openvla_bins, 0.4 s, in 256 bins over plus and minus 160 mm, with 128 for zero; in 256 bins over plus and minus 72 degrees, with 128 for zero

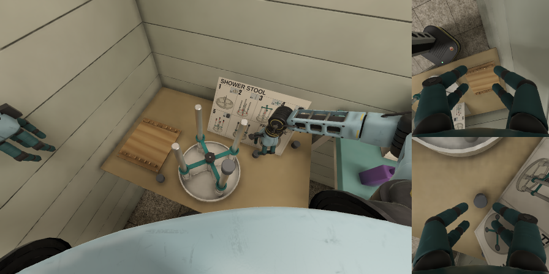R 265 46 731, 0 51 86, -15 -85 50, 40, tips 19 -28 131, 19 28 131, -19 28 131, -19 -29 131. L -452 24 413, 0 50 87, -76 -57 33, 44, tips 19 30 131, 19 -30 131, -19 -30 131, -19 31 131. Base. Camera 746, 0 -50 -87

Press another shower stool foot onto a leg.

128 130 131 128 128 128 91 128 128 128 128 128 128 128 128 128 128 128 128 128 128 128 128 128 128 101 128 128 128 128 128 128 128 128 128 128 128 128 128 128 128
